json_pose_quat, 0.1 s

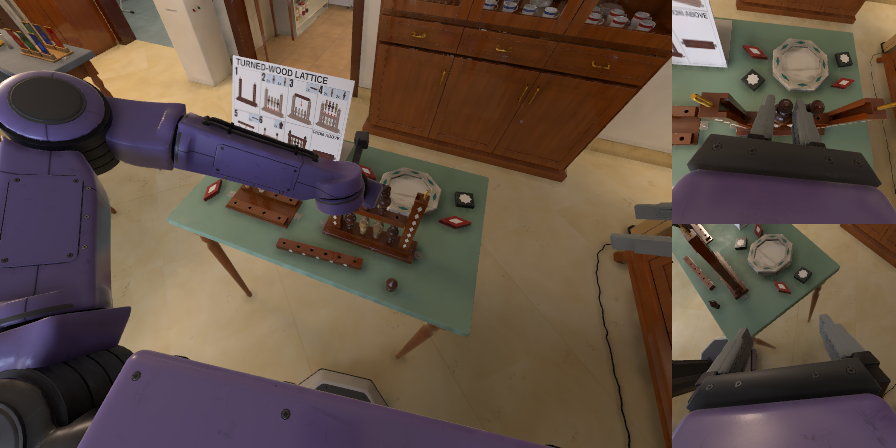R 495 -452 286, 45 54 -71, 76 -65 0, 94. L 551 25 220, 68 -22 -70, -31 -95 -1, 27. Base. Camera 120 14 696, 55 11 -83, 20 -98 0
{"right": {"position": [0.495, -0.452, 0.286], "rotation": [0.161, -0.839, -0.389, -0.345], "gripper": 0.094}, "left": {"position": [0.551, 0.025, 0.220], "rotation": [0.059, 0.910, -0.148, 0.382], "gripper": 0.027}, "base": [0.000, 0.000, 0.000]}

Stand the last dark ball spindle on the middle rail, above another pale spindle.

{"left": {"position": [0.549, 0.025, 0.221], "gripper": 0.034}}
